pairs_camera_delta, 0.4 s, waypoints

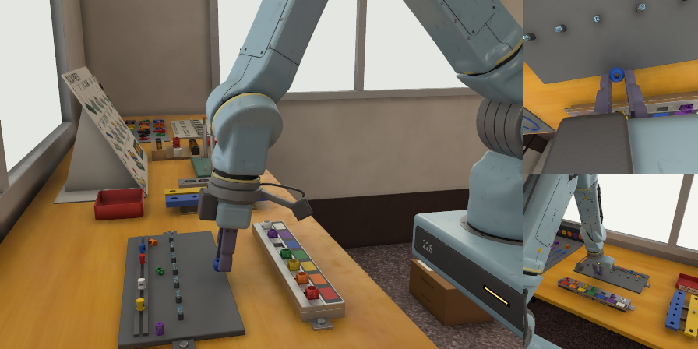R -49 115 697, -14 97 21, -22 -24 95, 18. Base. Camera 321, -1 -97 -24

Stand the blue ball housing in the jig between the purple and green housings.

position x=+26 y=-19 z=+31 rotation rx=+6.1 ry=+6.7 rz=-24.6 grip=-18 | base forward=+0 left=+0 turn_left=+0.0
